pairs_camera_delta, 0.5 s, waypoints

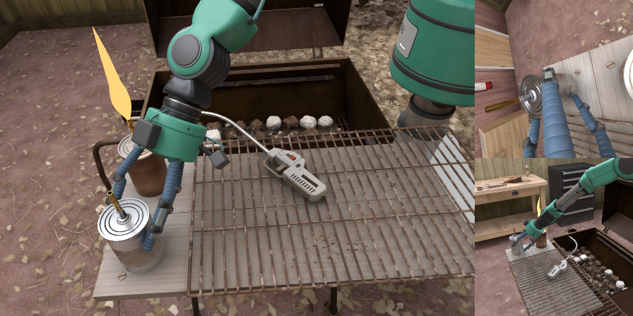R -165 118 531, -35 93 11, -51 -29 81, 88. Camera 675, -5 -70 -72

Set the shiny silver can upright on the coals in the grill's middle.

position x=+14 y=-39 z=-38 rotation rx=+0.3 ry=+0.1 rz=+0.1 grip=-17
